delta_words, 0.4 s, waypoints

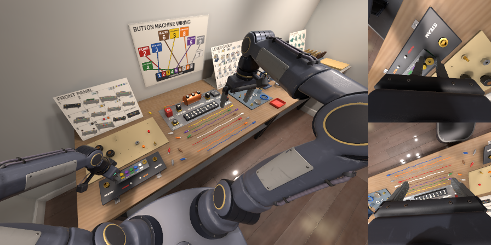R 222 349 424, 0 100 0, -95 0 -31, 110. L -337 626 192, 0 100 0, -92 0 39, 29. Base. Camera 704, 0 75 66, 100 0 0

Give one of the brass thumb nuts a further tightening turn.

R right 0 L right 0 tipaway 0 close 29 B500500500
